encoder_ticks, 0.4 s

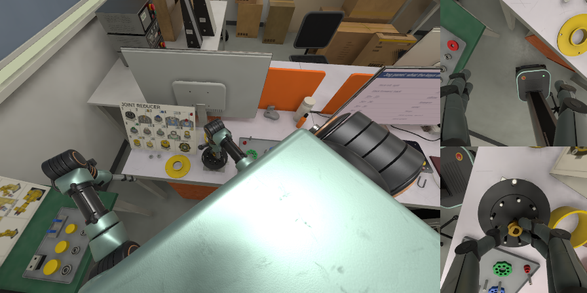R joints 2 3 90 3 -90 13, 436 -255 117, 3 0 -100, 97 -22 3, 16, tips 0 -17 145, 12 16 146, -12 17 146. L joints 17 -6 93 -6 -110 81, 501 200 243, 0 0 -100, -16 -99 0, 126, tips 0 75 145, 12 -74 147, -12 -74 147. Torso joints 892. Base. Camera 106 -40 886, 39 -30 -87, -60 -80 0
2069,2080,3072,2081,1025,2194,16,0,-17,145,12,16,146,-12,17,146,2245,1975,3108,1974,792,2964,126,0,75,145,12,-74,147,-12,-74,147,892,0,0,2048

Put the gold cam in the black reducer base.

2071,2080,3048,2081,1047,2193,1,0,-6,141,12,9,144,-12,8,143,2245,1975,3108,1974,792,2964,126,0,75,145,12,-74,147,-12,-74,147,892,0,0,2048
